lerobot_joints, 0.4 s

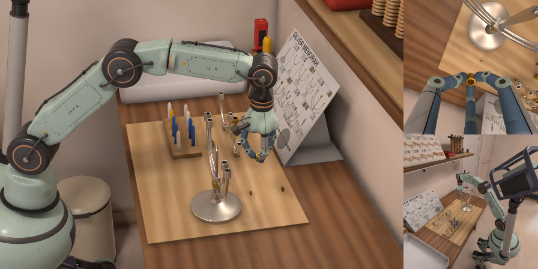R joints 21 29 57 4 83 -107, 546 -204 177, 1 0 -100, 8 100 0, 17, tips 0 -16 146, 14 8 147, -15 8 147. Torso joints 143. Base. Camera 26 -1601 1201, 21 81 -54, 97 -25 0
{"j1.pos": 21.4, "j2.pos": 28.8, "j3.pos": 57.3, "j4.pos": 4.2, "j5.pos": 82.7, "j6.pos": -107.0, "grip.pos": 12, "thumb_x.pos": 0.0, "thumb_y.pos": -15.7, "thumb_z.pos": 146.1, "index_x.pos": 14.2, "index_y.pos": 8.2, "index_z.pos": 146.7, "middle_x.pos": -14.5, "middle_y.pos": 8.4, "middle_z.pos": 146.5, "t1.pos": 142.7, "forward.pos": 0.0, "left.pos": 0.0, "turn_left.pos": 0.0}

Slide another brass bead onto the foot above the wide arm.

{"j1.pos": 23.8, "j2.pos": 17.2, "j3.pos": 68.2, "j4.pos": 4.4, "j5.pos": 84.0, "j6.pos": -126.5, "grip.pos": 1, "thumb_x.pos": 0.0, "thumb_y.pos": -4.1, "thumb_z.pos": 140.1, "index_x.pos": -2.1, "index_y.pos": -1.4, "index_z.pos": 137.4, "middle_x.pos": 1.8, "middle_y.pos": -1.2, "middle_z.pos": 137.2, "t1.pos": 142.7, "forward.pos": 0.0, "left.pos": 0.0, "turn_left.pos": 0.0}
